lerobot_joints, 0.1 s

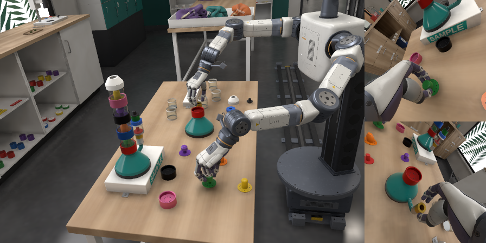R joints 93 16 -99 74 -106 50 -146, 674 26 103, 1 0 -100, 85 53 1, 35, tips 15 22 125, 24 72 125, 6 72 125, -10 41 66, -21 40 59. L joints 64 44 -44 45 56 -58 2, 727 511 47, 0 0 -100, -99 -16 0, 20, tips 16 -29 124, 24 -64 126, 7 -65 125, -9 -41 57, -21 -41 52. Torso joints 541. Camera 861 1354 756, -6 -87 -49, -99 13 -10
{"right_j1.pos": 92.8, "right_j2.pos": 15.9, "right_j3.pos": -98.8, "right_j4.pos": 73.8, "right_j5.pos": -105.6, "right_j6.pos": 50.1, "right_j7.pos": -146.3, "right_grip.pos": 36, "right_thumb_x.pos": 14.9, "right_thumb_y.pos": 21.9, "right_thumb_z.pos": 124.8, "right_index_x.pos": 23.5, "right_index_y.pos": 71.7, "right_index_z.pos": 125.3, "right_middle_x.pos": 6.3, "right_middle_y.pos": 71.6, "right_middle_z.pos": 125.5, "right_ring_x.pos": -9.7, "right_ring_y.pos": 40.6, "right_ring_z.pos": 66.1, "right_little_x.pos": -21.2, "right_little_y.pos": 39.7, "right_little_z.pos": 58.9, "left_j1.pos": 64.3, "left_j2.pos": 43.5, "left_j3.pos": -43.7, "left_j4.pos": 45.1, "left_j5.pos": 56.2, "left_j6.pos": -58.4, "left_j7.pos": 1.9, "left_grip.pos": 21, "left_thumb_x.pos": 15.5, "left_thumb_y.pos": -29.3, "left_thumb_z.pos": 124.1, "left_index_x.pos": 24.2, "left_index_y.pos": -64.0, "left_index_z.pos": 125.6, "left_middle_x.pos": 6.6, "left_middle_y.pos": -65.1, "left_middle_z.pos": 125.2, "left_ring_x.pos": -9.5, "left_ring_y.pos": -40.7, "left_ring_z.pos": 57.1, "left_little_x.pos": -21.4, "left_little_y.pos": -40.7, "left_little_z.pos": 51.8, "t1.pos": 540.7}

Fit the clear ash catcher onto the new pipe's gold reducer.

{"right_j1.pos": 93.7, "right_j2.pos": 16.5, "right_j3.pos": -98.4, "right_j4.pos": 71.1, "right_j5.pos": -104.5, "right_j6.pos": 51.5, "right_j7.pos": -146.4, "right_grip.pos": 62, "right_thumb_x.pos": 14.9, "right_thumb_y.pos": 9.2, "right_thumb_z.pos": 124.7, "right_index_x.pos": 23.5, "right_index_y.pos": 84.3, "right_index_z.pos": 125.3, "right_middle_x.pos": 6.3, "right_middle_y.pos": 84.2, "right_middle_z.pos": 125.4, "right_ring_x.pos": -9.7, "right_ring_y.pos": 40.5, "right_ring_z.pos": 65.8, "right_little_x.pos": -21.1, "right_little_y.pos": 39.2, "right_little_z.pos": 59.4, "left_j1.pos": 64.1, "left_j2.pos": 44.5, "left_j3.pos": -44.4, "left_j4.pos": 54.6, "left_j5.pos": 53.1, "left_j6.pos": -63.3, "left_j7.pos": 10.3, "left_grip.pos": 6, "left_thumb_x.pos": 16.5, "left_thumb_y.pos": -40.1, "left_thumb_z.pos": 121.0, "left_index_x.pos": 23.5, "left_index_y.pos": -59.6, "left_index_z.pos": 124.5, "left_middle_x.pos": 6.3, "left_middle_y.pos": -59.6, "left_middle_z.pos": 123.3, "left_ring_x.pos": -10.0, "left_ring_y.pos": -41.2, "left_ring_z.pos": 56.5, "left_little_x.pos": -21.1, "left_little_y.pos": -40.7, "left_little_z.pos": 51.8, "t1.pos": 540.6}
